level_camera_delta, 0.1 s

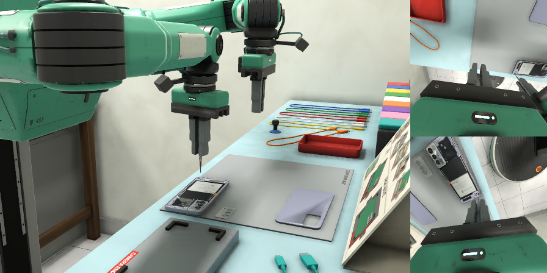R -10 266 886, 0 100 0, -81 0 59, 8. L 120 205 1019, 0 100 0, -40 0 -92, 8. Base. Camera 337, 0 26 97, 100 0 0

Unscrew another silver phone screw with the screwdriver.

R499501501500560500492 L500501500500500500501 B500500500
